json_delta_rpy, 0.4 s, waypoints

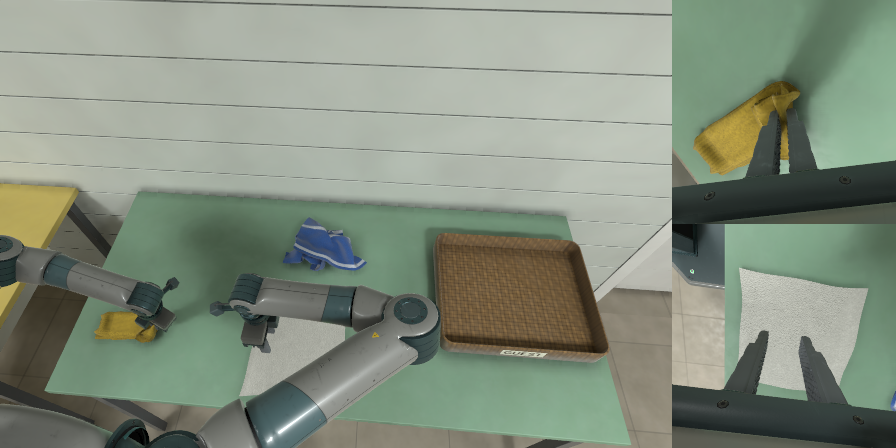R 410 -250 180, -1 0 -100, 100 -1 -1, 40. L 480 131 24, 11 29 -95, -34 -89 -31, 9. Base. Camera 44 -484 1228, 58 8 -81, 10 -99 -2

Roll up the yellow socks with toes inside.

{"right": {"position": {"x": 0.4, "y": 0.0, "z": -0.1}}, "left": {"position": {"x": -1.9, "y": 17.4, "z": 25.4}, "rotation": {"roll": -11.9, "pitch": 4.0, "yaw": 3.0}, "grip": 0.01}, "base": {"forward": 0.0, "left": 0.1, "turn_left": 0.0}}
